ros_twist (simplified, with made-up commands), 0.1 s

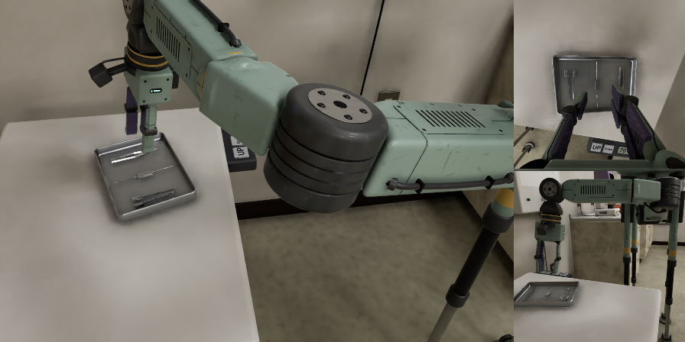R 766 -263 802, 20 -9 -98, 28 -95 15, 40. Camera 683 414 1277, -13 -75 -65, -99 16 1

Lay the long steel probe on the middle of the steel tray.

twist: {linear: {x: -0.069, y: 0.036, z: 0.125}, angular: {x: -0.27, y: -0.53, z: 0.00}}
gripper: {position: 0.076}
